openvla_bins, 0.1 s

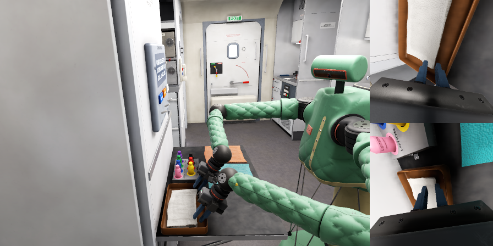R 63 313 1129, -53 80 28, 85 51 14, 19. L 56 380 925, -53 80 28, 85 51 14, 20. Base. Camera 694, -5 -95 -31

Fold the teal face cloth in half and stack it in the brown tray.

132 123 126 128 128 127 45 132 123 126 128 128 127 45 128 128 128
